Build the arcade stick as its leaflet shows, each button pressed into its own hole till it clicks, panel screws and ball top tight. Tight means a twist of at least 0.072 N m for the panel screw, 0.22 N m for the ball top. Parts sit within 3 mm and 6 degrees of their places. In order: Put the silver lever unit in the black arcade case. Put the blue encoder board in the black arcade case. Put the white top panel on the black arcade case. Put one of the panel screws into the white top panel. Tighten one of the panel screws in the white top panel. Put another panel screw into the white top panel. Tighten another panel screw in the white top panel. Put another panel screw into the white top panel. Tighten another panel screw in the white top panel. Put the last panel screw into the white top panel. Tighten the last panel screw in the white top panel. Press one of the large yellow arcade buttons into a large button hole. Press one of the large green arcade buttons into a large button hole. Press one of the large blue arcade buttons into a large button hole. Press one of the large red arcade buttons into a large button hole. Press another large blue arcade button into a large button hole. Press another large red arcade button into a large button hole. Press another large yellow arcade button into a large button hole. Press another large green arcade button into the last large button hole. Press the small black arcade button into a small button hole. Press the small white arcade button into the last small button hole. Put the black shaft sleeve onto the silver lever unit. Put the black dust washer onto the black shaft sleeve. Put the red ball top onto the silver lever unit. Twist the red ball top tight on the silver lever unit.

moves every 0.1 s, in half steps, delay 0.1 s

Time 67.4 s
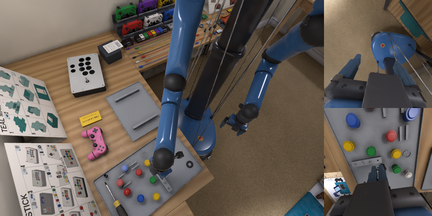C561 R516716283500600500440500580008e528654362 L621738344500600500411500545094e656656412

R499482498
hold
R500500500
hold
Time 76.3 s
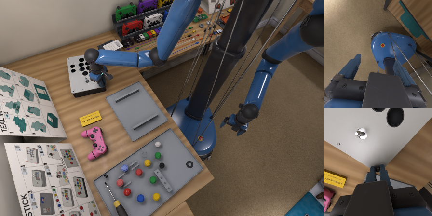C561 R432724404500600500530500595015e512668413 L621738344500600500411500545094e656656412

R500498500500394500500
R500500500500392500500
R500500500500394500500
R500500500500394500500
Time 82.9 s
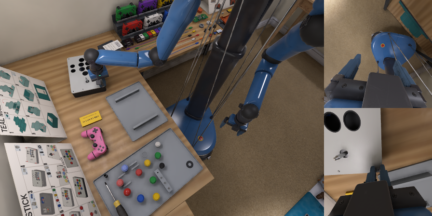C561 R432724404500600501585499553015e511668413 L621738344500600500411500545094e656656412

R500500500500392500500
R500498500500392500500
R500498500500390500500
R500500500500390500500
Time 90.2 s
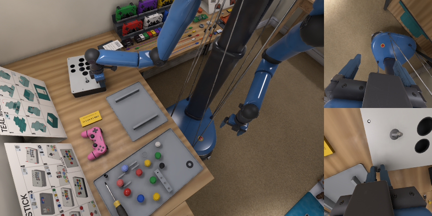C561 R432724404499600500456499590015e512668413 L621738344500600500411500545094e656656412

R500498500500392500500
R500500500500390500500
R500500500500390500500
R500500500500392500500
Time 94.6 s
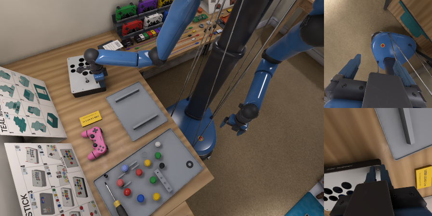C561 R432724404501600500532500405018e511668413 L621738344500600500411500545094e656656412

hold
hold
hold
R500498500500456500500
R500498500500412500500
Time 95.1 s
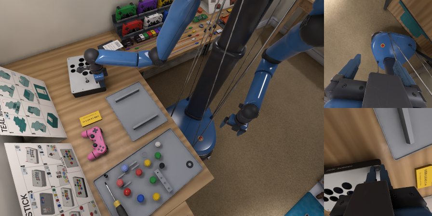C561 R432724404501600500532500405015e511668413 L621738344500600500411500545094e656656412

R500500500500398500500
R500500500500398500500
R500500500500398500500
R500500500499396498500
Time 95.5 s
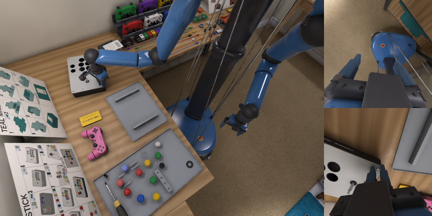C561 R432724404501600500587500450015e511668413 L621738344500600500411500545094e656656412

R500500500499396498500
R500498500500398500500
R500498500500398500500
R500500500500396500500
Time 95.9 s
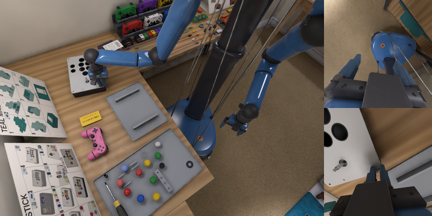C561 R432724404501600501597499526015e511668413 L621738344500600500411500545094e656656412

R500500500500396500500
R500500500500398500500
R500500500500396500500
R500500500500396500500
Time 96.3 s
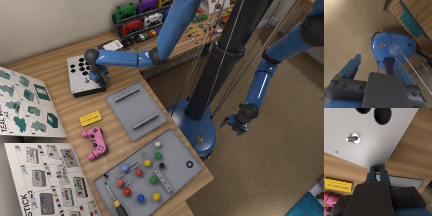C561 R432724404500600501549499587015e512668413 L621738344500600500411500545094e656656412

R500498500500398500500
R500498500500398500500
R500500500500396500500
R500500500500396500500
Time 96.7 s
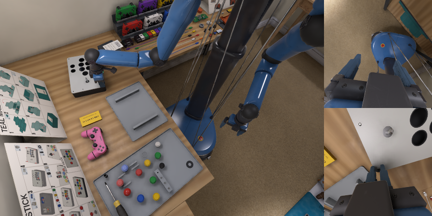C561 R432724404499600500473499596015e512668413 L621738344500600500411500545094e656656412

R500500500500396500500
R500500500500398500500
R500500500500398500500
R500498500500396500500
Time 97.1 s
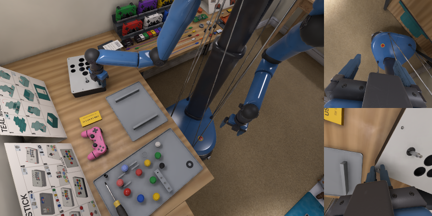C561 R432724404499600500413500548015e512668413 L621738344500600500411500545094e656656412

R500498500500396500500
R500500500500398500500
R501500502500398500500
R501498502501398502500
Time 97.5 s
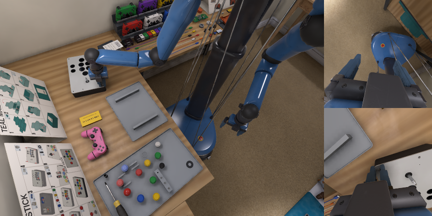C561 R432724404500600499404500472015e512668413 L621738344500600500411500545094e656656412

R500498500501396502500
R500500500500400500500
R500504500500426500500
R500506500500454500500
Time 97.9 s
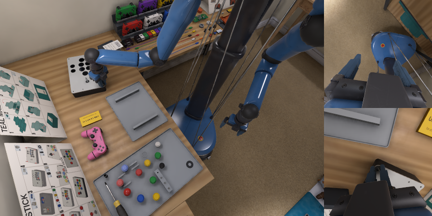C561 R432724404500600499452499413015e512668413 L621738344500600500411500545094e656656412

R500504500500476500500
hold
R499502498500500500485
hold
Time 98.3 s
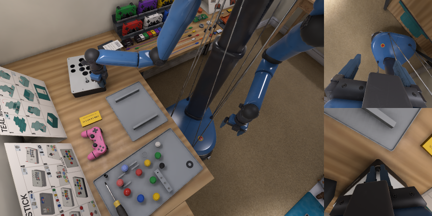C561 R432724404500600500472500404015e512668413 L621738344500600500411500545094e656656412

hold
R500502500
hold
hold
R500502500499524498500
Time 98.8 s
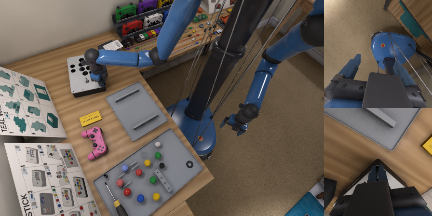C561 R432724404500600500472500404008e512668413 L621738344500600500411500545094e656656412

R499502498500566500500
R499502498500594500500
R500502500498600501500
R500502500498602501500
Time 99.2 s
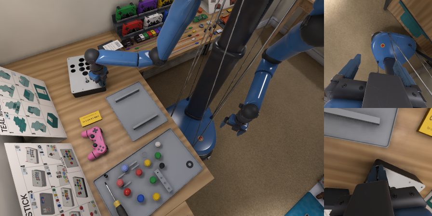C561 R432724404500600500436500423008e512668413 L621738344500600500411500545094e656656412

R500502500500602500500
R500502500499602498500
R500502500500602500500
R500502500500602500500
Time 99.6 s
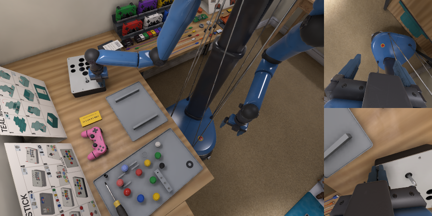C561 R432724404499600500401499490008e512668413 L621738344500600500411500545094e656656412

R500502500500602500500
R500502500500602500500
R501502502500602500500
R501502502500602500500
